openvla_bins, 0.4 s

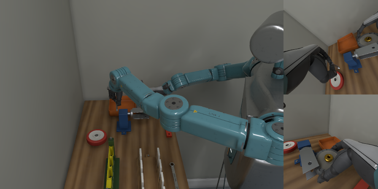R 21 62 1348, -45 89 11, -66 -41 63, 95, tips 14 -10 123, 21 100 125, 4 99 125. L -119 42 1174, -1 84 54, 48 48 -74, 2, tips 18 -34 106, 18 -58 107, 7 -45 63. Base. Camera 1745, 0 -84 -54

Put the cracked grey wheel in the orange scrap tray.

96 100 154 128 131 130 212 128 128 128 128 128 128 128 128 128 128 128 128 128 128 128 0 128 128 128 128 128 128 128 128 128 128 128 128
